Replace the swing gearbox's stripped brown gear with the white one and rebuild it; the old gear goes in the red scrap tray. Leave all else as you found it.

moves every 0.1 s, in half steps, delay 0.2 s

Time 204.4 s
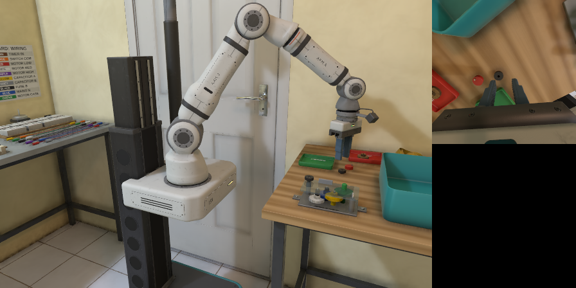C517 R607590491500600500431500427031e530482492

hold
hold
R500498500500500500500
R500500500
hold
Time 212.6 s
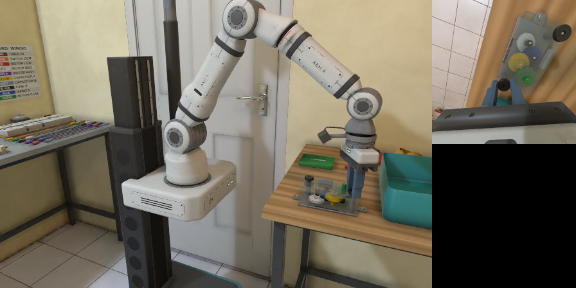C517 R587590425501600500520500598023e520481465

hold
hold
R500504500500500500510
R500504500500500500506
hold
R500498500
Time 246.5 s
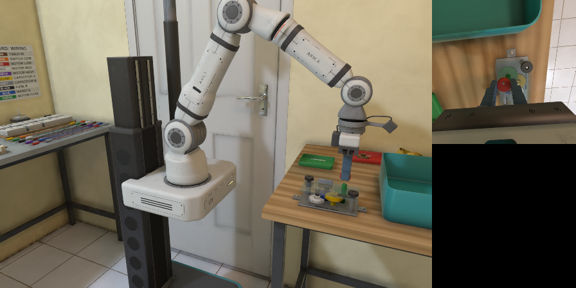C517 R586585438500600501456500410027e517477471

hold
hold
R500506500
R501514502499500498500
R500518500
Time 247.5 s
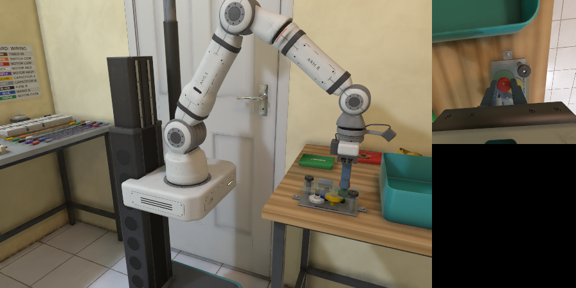C517 R586589437501600500456500410027e518478471

R500532500
hold
hold
hold
R498516501
R498504501
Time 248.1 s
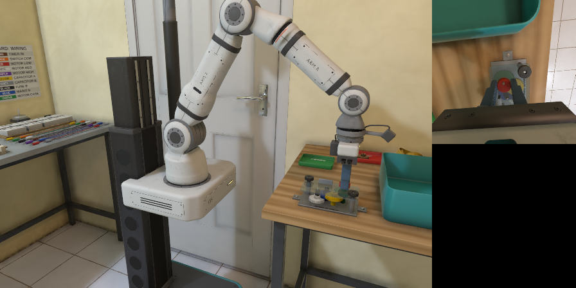C517 R586590437501600500456500410027e519478470

R498498501
R498492501
R500490500
hold
hold
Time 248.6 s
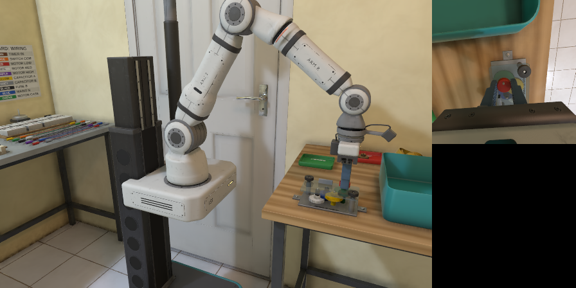C517 R586589437500600500456500410027e518478471

R500500500
R500504500
hold
hold
hold
R498500501500500500513
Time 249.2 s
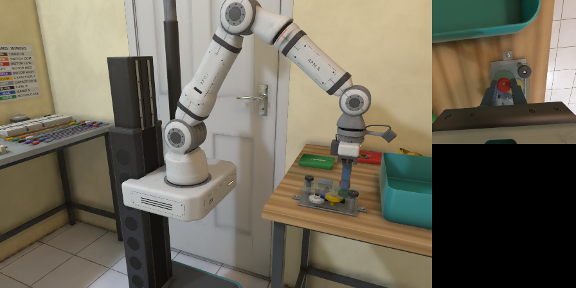C517 R586590437500600500456500410027e518478471

hold
R500500500
hold
R500496500
R500478500
R500458500
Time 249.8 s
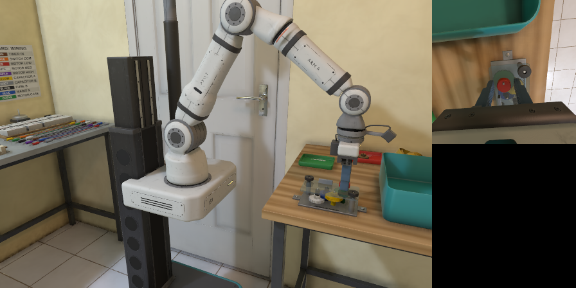C517 R586590437500600500456500410040e518478471

R500446500
R500450500
R500470500
hold
R500500500
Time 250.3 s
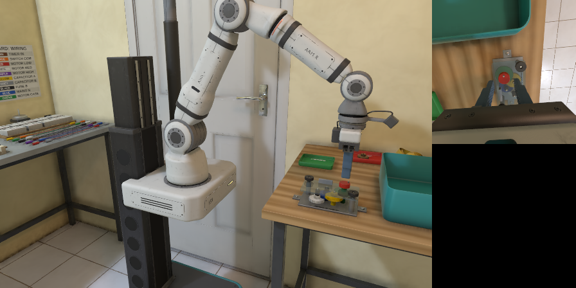C517 R586579437501600500456500410040e514475473

hold
R498496501500500500540
R498476501500498500540
R497452503501498502540
R484434508500500500540
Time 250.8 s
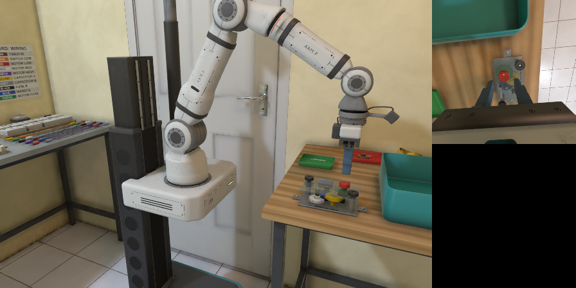C517 R586577437500600500456500410042e513475473

R469428516500500500540
R450432523500500500540
R441444528500500500540
R445458527
R456470522
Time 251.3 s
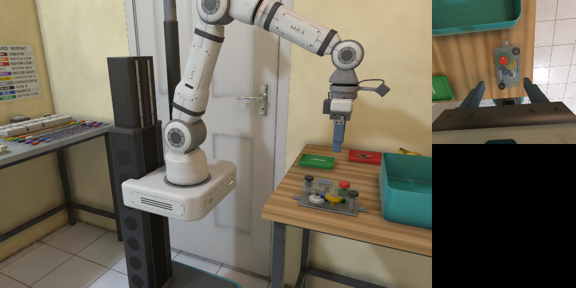C517 R576560442500600500457500410087e499469480

R476486512
R491496504
R500500500
hold
hold
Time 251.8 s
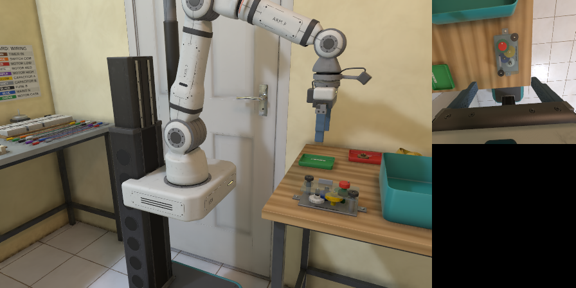C517 R570556445500600500457500410109e492467483

hold
hold
hold
hold
hold
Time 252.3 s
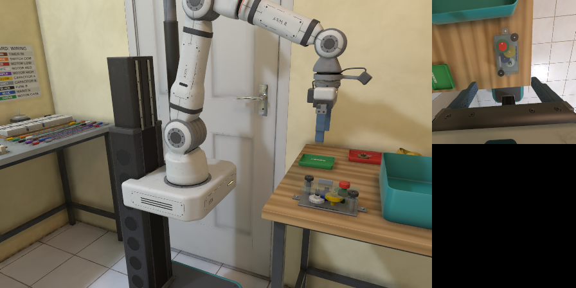C517 R570556445500600500457500410109e492467483

hold
hold
hold
hold
hold
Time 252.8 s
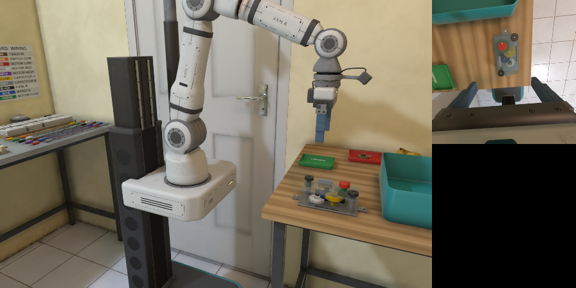C517 R570556445500600500457500410109e492467483

done
